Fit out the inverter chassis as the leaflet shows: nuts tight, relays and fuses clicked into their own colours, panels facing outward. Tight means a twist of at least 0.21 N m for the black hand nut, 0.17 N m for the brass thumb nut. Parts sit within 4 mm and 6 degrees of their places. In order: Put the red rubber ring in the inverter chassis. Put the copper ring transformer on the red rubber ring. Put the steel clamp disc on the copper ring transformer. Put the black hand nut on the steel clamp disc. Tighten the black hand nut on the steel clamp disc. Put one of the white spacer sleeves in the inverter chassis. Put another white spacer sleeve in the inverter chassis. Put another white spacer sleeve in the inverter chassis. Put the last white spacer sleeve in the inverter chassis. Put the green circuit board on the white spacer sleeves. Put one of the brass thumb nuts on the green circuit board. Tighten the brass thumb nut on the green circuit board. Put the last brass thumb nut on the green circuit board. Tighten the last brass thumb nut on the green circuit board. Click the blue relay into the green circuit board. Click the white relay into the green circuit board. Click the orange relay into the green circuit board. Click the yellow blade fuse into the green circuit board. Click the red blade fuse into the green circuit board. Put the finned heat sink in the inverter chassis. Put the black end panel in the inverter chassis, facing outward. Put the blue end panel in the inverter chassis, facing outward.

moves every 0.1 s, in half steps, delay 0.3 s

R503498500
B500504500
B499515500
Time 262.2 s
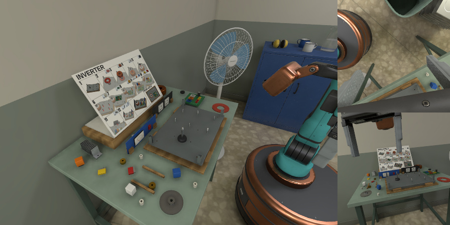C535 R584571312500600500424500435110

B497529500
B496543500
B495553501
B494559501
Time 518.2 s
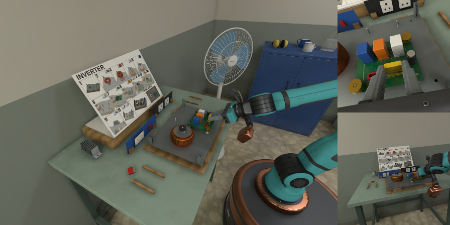C535 R550625414427555541549501587028

hold
hold
hold
R498508499
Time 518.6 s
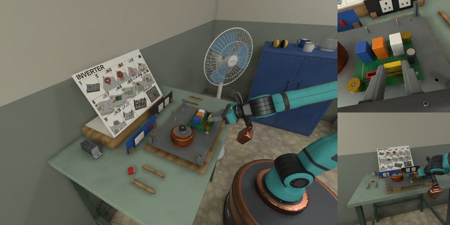C535 R550626414427554541549501587028

R498502499
R498498499
R498496499
hold
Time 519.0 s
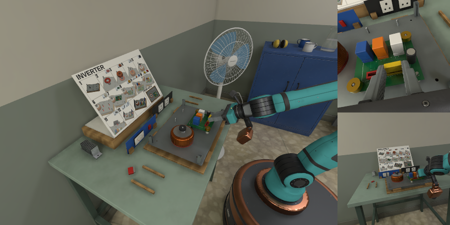C535 R550626414427555541549500587028

hold
hold
R498502499
R498506499
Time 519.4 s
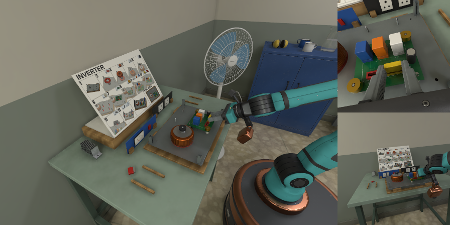C535 R549626414428556541549500587028

R498510499
R498514499
hold
hold
R498508499
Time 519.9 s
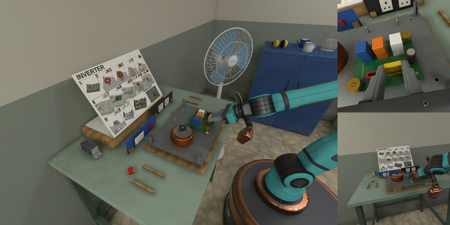C535 R550626414427555541549500587028

R498502499
R498500499
hold
hold
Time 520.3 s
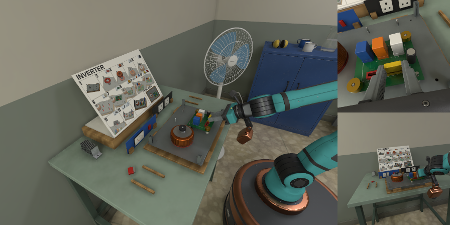C535 R550626414427555541549500587028

hold
R498500499500500500514
R498500499500500500507
hold
hold
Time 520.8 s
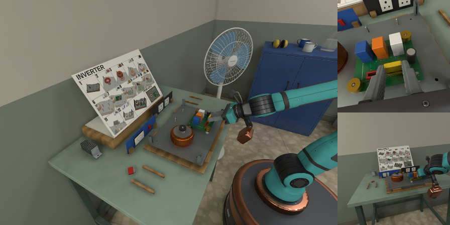C535 R550626414428556541549500587028

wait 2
R501480498
R500462497
R491442492500502497500
R477434483495506493500
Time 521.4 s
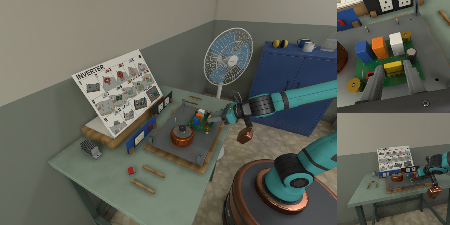C535 R549627414428556541549500587035

R450438463492514485500
R426448442484520478504
R409464419481526473500
R404476406478530470500
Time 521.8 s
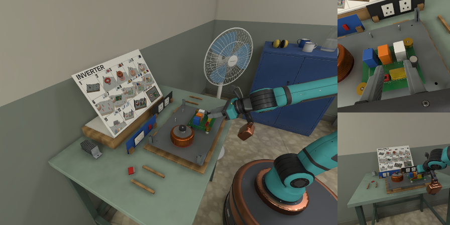C535 R547618413430558541551500586035

R403488398476530469500
R407496393474532469500
R408504392471532472500
R408508392470532474500
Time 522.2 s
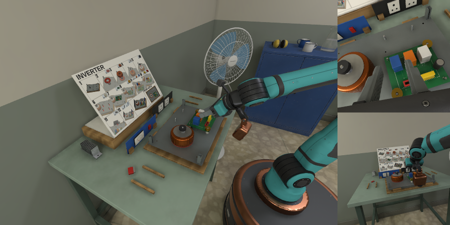C535 R533612400446572544564501577039

R404512394468530475500
R400516398468530475500
R394520403467530477500
R389524412467530480500
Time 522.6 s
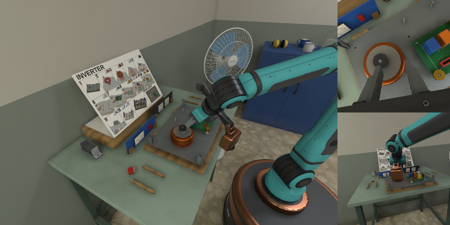C535 R518612382467586539577501564039

R382528419468528483500
R377532428469528484500
R371538439469526487500
R368544447471524488500
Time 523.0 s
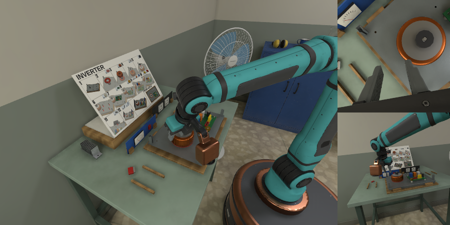C535 R500615366485595526587500550039

R372550458474522491500
R383554468477520493500
R405556479483516496500
R430554487486510498500
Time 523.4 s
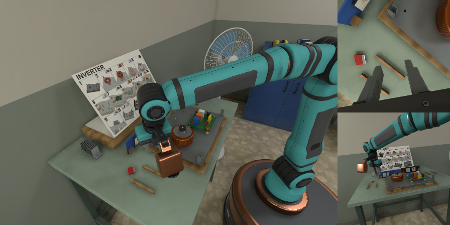C535 R479622355496599511593499536039

R456546493492506501500
R479534497
R491520498
hold
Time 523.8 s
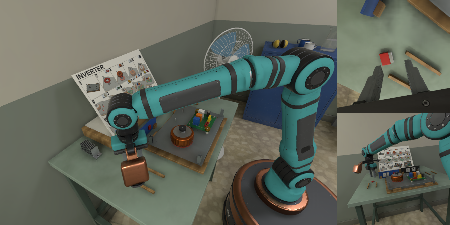C535 R463631351500600501596499528039

hold
R502498501500500500500
hold
hold
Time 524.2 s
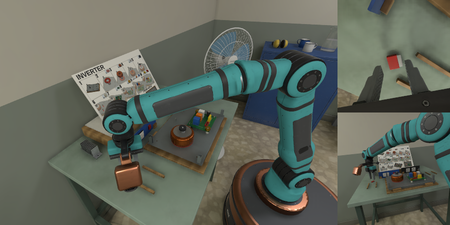C535 R461635351500600500596500528039

R506510500
R508520499
R508528499500502500500
R504526501
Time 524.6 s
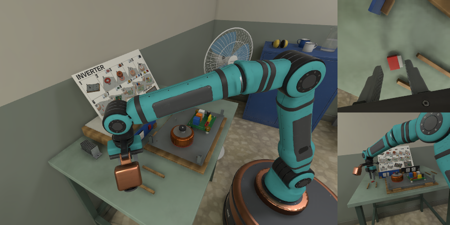C535 R461636351500600500596500527039

R504522501
R503518500
hold
hold
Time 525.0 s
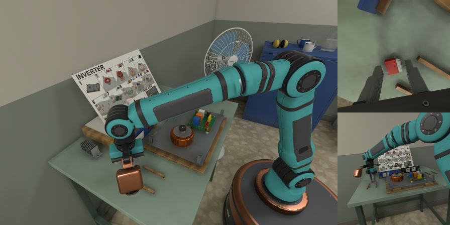C535 R462641351500600500596500527039

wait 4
R504496501
hold
hold
hold
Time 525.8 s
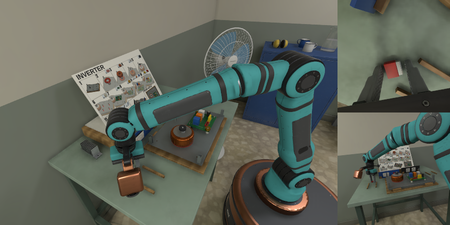C535 R462642351500600500596500527039

R503496500
hold
hold
R503496500500500500474
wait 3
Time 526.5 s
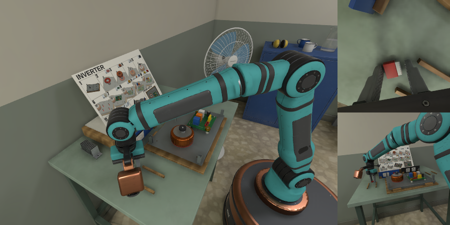C535 R462642351500600500596500527029

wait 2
R504476501
R506456505500506500500
R517432520500524500500
R528420538500546500500
